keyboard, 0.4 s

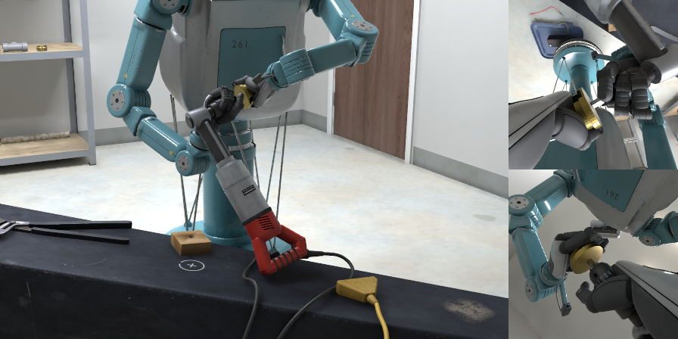R -47 292 1693, 55 -50 -67, -11 -84 53, 0, tips 40 53 107, 19 34 79, 5 36 78. L -51 283 1812, -79 -18 59, -12 -89 -44, 0, tips 27 -55 108, 22 -49 93, 6 -33 63. Camera 1101, 0 27 96, 100 0 0

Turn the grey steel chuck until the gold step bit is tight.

L> a1 f3 w2 k5 e2 l3 thumb 1 1 1 middle -1 0 2
